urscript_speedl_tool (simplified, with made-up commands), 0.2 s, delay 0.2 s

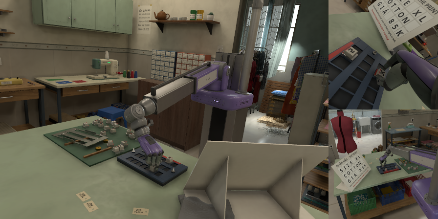R -5 477 826, 0 100 0, 76 0 -65, 2, tips 15 31 122, 16 63 122, 7 33 76, -8 29 68, -17 31 61. Base. Camera 518, 2 27 96, 100 -8 0

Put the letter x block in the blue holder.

speedl(in_tool([0.000, 0.000, 0.000, 0.00, 0.00, 0.00]), a=5)
rq_move(242)
set_thumb([-0.001, -0.007, 0.002])
set_index([0.000, 0.006, 0.000])
set_middle([0.000, 0.000, 0.000])
set_ring([0.001, 0.001, 0.002])
set_little([0.000, 0.000, 0.000])
set_base([0.000, 0.000, 0.00])
